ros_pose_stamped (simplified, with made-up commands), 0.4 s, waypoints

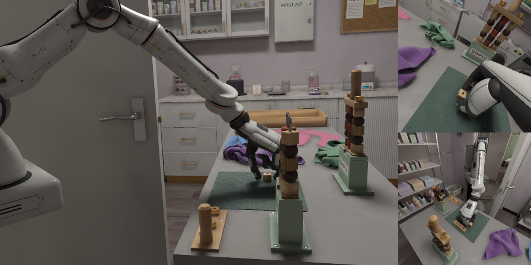R 766 -272 827, 11 8 -99, 59 -81 0, 19, tips 22 38 176, 22 95 178, 9 61 105, -14 57 94, -31 56 84. Base. Camera -71 -904 1187, 65 74 -20, 74 -67 -5
pose: {position: {x: 0.7655, y: -0.2722, z: 0.8273}, orientation: {x: -0.949, y: -0.309, z: -0.064, w: 0.023}}
gripper: {position: 0.0189}
thumb: {thumb_x: 0.0218, thumb_y: 0.0382, thumb_z: 0.1763}
index: {index_x: 0.0219, index_y: 0.0952, index_z: 0.1781}
middle: {middle_x: 0.0088, middle_y: 0.0615, middle_z: 0.1053}
ring: {ring_x: -0.0139, ring_y: 0.0570, ring_z: 0.0938}
little: {little_x: -0.0306, little_y: 0.0556, little_z: 0.0843}
base: {forward: 0.0000, left: 0.0000, turn_left: 0.000}

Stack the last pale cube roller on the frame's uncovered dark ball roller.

pose: {position: {x: 0.7656, y: -0.2722, z: 0.8274}, orientation: {x: -0.949, y: -0.309, z: -0.064, w: 0.023}}
gripper: {position: 0.0000}
thumb: {thumb_x: 0.0220, thumb_y: 0.0521, thumb_z: 0.1746}
index: {index_x: 0.0228, index_y: 0.0813, index_z: 0.1756}
middle: {middle_x: 0.0088, middle_y: 0.0616, middle_z: 0.1014}
ring: {ring_x: -0.0139, ring_y: 0.0570, ring_z: 0.0898}
little: {little_x: -0.0296, little_y: 0.0556, little_z: 0.0813}
base: {forward: -0.0001, left: 0.0000, turn_left: 0.000}
